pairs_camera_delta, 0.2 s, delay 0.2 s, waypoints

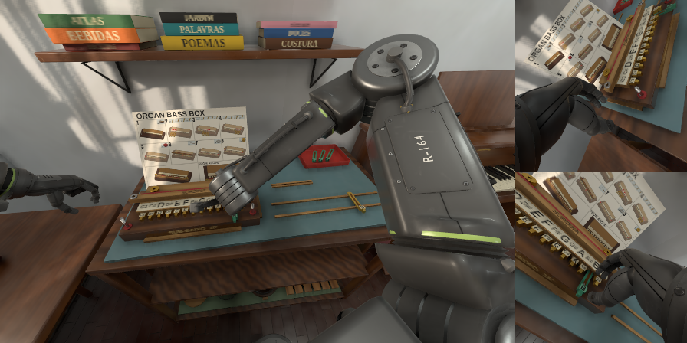R -70 99 498, -1 73 68, -15 -67 73, 33, tips 13 16 104, 20 62 105, 6 62 105, -9 34 55, -18 33 50. L -468 89 463, 0 76 65, -49 56 -67, 32, tips 12 -17 104, 20 -62 105, 5 -61 105, -8 -34 55, -18 -32 50. Base. Head -24 40. Camera 519, 0 -77 -64

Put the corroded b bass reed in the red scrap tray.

R: position x=+0 y=+14 z=+12 rotation rx=+0.0 ry=-0.1 rz=+0.2 grip=-1 thumb thumb_x=+0 thumb_y=+0 thumb_z=+0 middle middle_x=+0 middle_y=-1 middle_z=+0 little little_x=+0 little_y=+0 little_z=+0 | L: position x=+0 y=+0 z=+0 rotation rx=+0.0 ry=-0.5 rz=-0.3 grip=-1 thumb thumb_x=+0 thumb_y=+0 thumb_z=+0 middle middle_x=+0 middle_y=+1 middle_z=+0 ring ring_x=+0 ring_y=+0 ring_z=+0 little little_x=+1 little_y=+0 little_z=+0 | base forward=+0 left=+0 turn_left=+0.0 | head pan=+0.1 tilt=+0.0
